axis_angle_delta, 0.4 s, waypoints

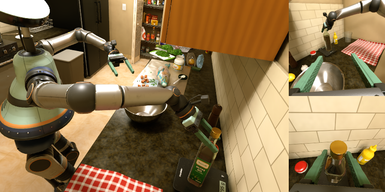R 536 -671 255, 45 -68 -58, -83 -55 0, 52. L 424 -150 303, -1 -97 -24, -100 2 0, 79. Camera 79 -895 715, 45 70 -56, 87 -49 8

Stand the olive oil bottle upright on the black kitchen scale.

right position: -3.8 5.5 1.5; rotation: 0.86 -0.50 -0.03 0.3; gripper: 7.5
left position: 0.0 0.0 0.0
